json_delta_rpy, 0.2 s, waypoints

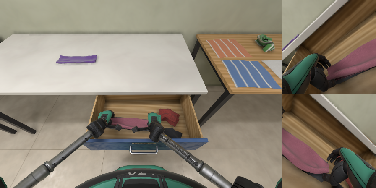R 414 -60 657, 11 -1 -99, 99 -3 11, 44, tips 15 17 124, 21 75 125, 4 77 126, -13 75 122, -29 76 110. L 430 190 655, 12 -1 -99, -99 3 -12, 44, tips 15 -17 124, 21 -76 125, 4 -77 125, -13 -73 122, -28 -78 110. Base. Head 0 49. Camera 104 0 1359, 61 0 -79, 0 -100 0

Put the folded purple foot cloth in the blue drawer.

{"right": {"position": {"x": -2.1, "y": 0.0, "z": 0.7}, "rotation": {"roll": 0.0, "pitch": 0.5, "yaw": 0.0}, "grip": 0.49, "thumb": {"thumb_x": 0.1, "thumb_y": -1.5, "thumb_z": 0.4}, "index": {"index_x": 0.0, "index_y": 1.9, "index_z": 0.3}, "middle": {"middle_x": 0.2, "middle_y": 1.9, "middle_z": -0.8}, "ring": {"ring_x": 0.6, "ring_y": 2.7, "ring_z": -0.6}, "little": {"little_x": 0.7, "little_y": 4.0, "little_z": -0.8}}, "left": {"position": {"x": -3.0, "y": 0.1, "z": 0.7}, "rotation": {"roll": 0.1, "pitch": 0.2, "yaw": 0.2}, "grip": 0.49, "thumb": {"thumb_x": -0.2, "thumb_y": 1.8, "thumb_z": -0.6}, "index": {"index_x": -0.2, "index_y": -1.2, "index_z": 0.0}, "middle": {"middle_x": 0.7, "middle_y": -0.9, "middle_z": 0.0}, "ring": {"ring_x": 0.6, "ring_y": -4.4, "ring_z": -0.6}, "little": {"little_x": 0.3, "little_y": -2.2, "little_z": -0.6}}, "base": {"forward": 0.0, "left": -0.1, "turn_left": 0.0}}
